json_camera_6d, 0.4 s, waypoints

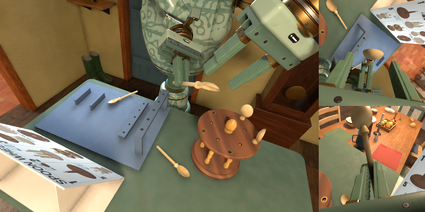R 53 -58 423, -2 91 -40, -86 -22 -47, 8. L 115 -55 317, -57 50 66, -82 -32 -47, 58. Camera 581, 6 -72 -69
{"right": {"position": [0.053, -0.058, 0.423], "rotation": [0.515, -0.337, -0.788, -0.857, -0.222, -0.465], "gripper": 0.008}, "left": {"position": [0.115, -0.055, 0.317], "rotation": [0.021, 0.805, -0.593, -0.823, -0.323, -0.467], "gripper": 0.058}}

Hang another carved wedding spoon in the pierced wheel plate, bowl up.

{"right": {"position": [0.053, -0.058, 0.423], "rotation": [0.515, -0.337, -0.788, -0.857, -0.222, -0.465], "gripper": 0.000}, "left": {"position": [0.092, -0.039, 0.340], "rotation": [0.045, 0.805, -0.591, -0.833, -0.296, -0.467], "gripper": 0.058}}
